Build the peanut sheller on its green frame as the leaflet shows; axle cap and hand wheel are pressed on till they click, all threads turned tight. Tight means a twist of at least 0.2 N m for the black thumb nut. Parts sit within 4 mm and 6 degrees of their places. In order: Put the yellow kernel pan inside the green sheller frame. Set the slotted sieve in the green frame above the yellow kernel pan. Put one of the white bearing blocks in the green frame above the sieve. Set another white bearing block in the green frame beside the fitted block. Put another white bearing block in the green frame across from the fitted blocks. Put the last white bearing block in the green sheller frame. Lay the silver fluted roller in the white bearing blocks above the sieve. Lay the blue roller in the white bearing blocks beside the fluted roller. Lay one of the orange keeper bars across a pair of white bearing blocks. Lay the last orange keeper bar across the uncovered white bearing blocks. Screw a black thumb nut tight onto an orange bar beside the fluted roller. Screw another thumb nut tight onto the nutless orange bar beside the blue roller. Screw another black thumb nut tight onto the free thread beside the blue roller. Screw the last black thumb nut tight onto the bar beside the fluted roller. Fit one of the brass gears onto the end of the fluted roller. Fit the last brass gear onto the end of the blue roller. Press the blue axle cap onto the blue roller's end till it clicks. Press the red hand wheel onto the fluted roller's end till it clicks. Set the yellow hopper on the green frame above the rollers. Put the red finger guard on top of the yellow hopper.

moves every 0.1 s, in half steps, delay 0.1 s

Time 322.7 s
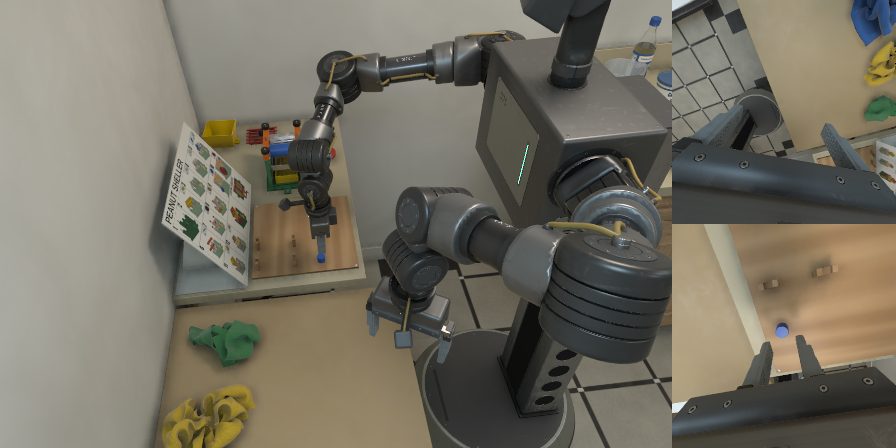C544 R474750486499600499491501600033e492655539 L517687370500600500411500546110e554597326

R500502500
hold
hold
R500514500
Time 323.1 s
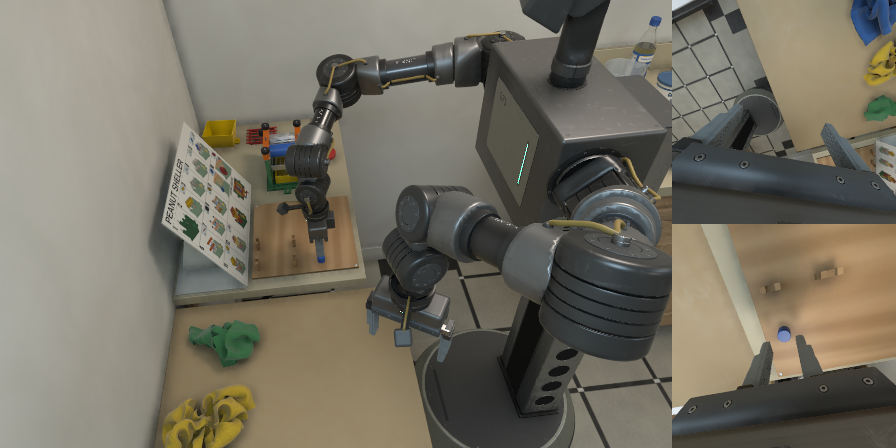C544 R473751485500600500491500600033e492656537 L517687370500600500411500546110e555597326

R501528502
R501538502
R500538500
R500534500
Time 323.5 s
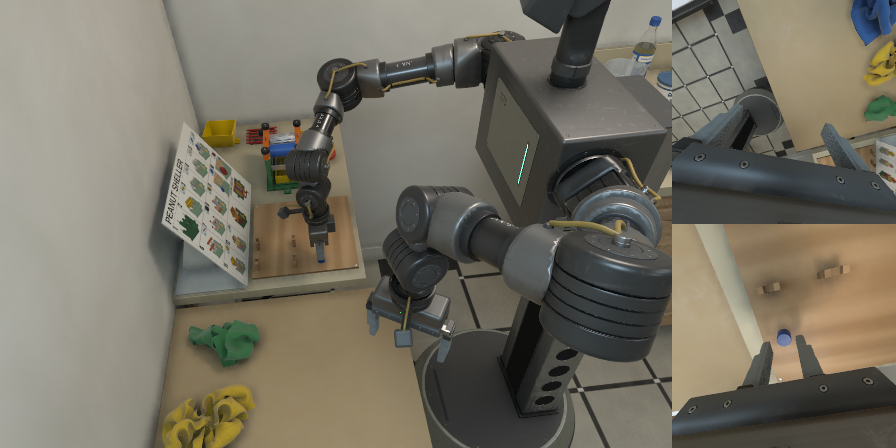C544 R473755485500600500491500600033e492659536 L517687370500600500411500546110e555597326

R500524500
R500514500
hold
hold
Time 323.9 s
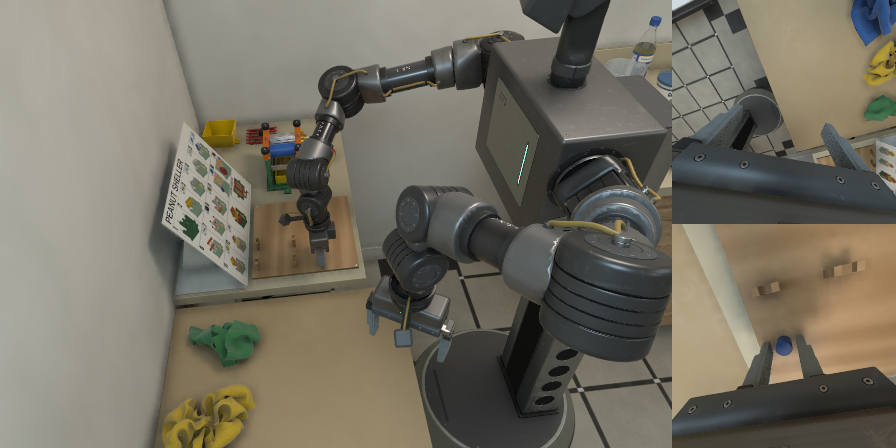C544 R473761485500600500491500600033e493663535 L517687370500600500411500546110e555597326

hold
R500498500500500500467
hold
hold
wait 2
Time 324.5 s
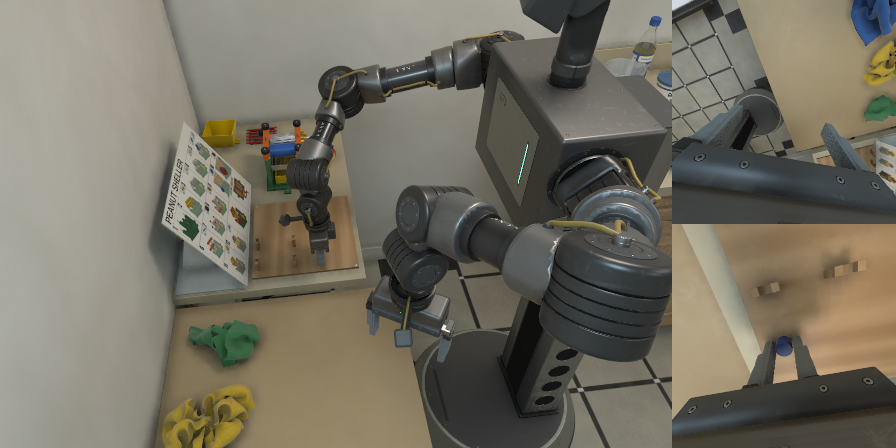C544 R473761485500600500491500600021e493663535 L517687370500600500411500546110e555597326

hold
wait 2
R505480509495500503500
R509458523491498508500
R517444555481494518500
